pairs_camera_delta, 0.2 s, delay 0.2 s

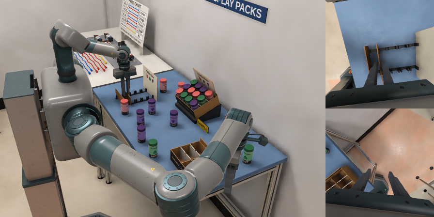R 234 258 1152, 0 85 53, -34 50 -80, 66. L -222 -92 1992, 0 85 53, 89 -24 40, 16. Base. Camera 1025, 0 -85 -53

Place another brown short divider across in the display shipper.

R: position x=+0 y=+0 z=+0 | L: position x=+1 y=+2 z=+0 rotation rx=+0.0 ry=+0.1 rz=-0.1 grip=-16 | base forward=+0 left=+0 turn_left=+0.0
